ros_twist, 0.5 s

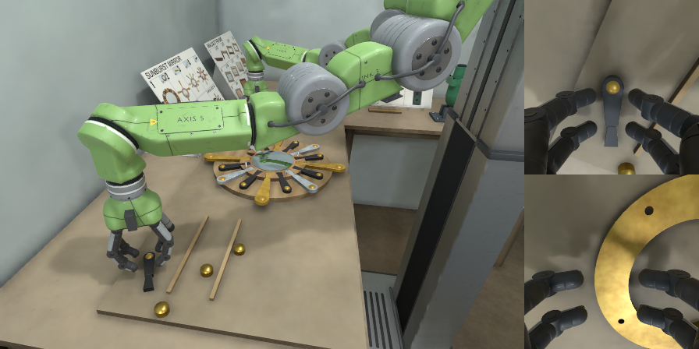R 526 -383 841, 0 0 -100, -95 -31 0, 45, tips 19 -31 131, 18 30 131, -18 31 130, -18 -31 130. L 587 392 855, 0 -1 -100, -90 -43 0, 29, tips 19 23 146, 18 -22 147, -18 -22 147, -18 22 147. Base. Camera 290 786 1304, 15 -84 -52, -98 -18 0

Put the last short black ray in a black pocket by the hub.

right_twist: {linear: {x: 0.000, y: 0.000, z: 0.000}, angular: {x: 0.00, y: 0.00, z: 0.00}}
right_gripper: {position: 0.045}
right_thumb: {thumb_x: 0.000, thumb_y: 0.000, thumb_z: 0.000}
right_index: {index_x: 0.000, index_y: 0.000, index_z: 0.000}
right_middle: {middle_x: 0.000, middle_y: 0.000, middle_z: 0.000}
right_ring: {ring_x: 0.000, ring_y: 0.000, ring_z: 0.000}
left_twist: {linear: {x: 0.002, y: -0.003, z: 0.000}, angular: {x: 0.00, y: 0.00, z: 0.00}}
left_gripper: {position: 0.029}
left_thumb: {thumb_x: 0.000, thumb_y: 0.000, thumb_z: 0.000}
left_index: {index_x: 0.000, index_y: 0.000, index_z: 0.000}
left_middle: {middle_x: 0.000, middle_y: 0.000, middle_z: 0.000}
left_ring: {ring_x: 0.000, ring_y: 0.000, ring_z: 0.000}
cmd_vel: {linear: {x: 0.000, y: 0.000}, angular: {z: 0.000}}
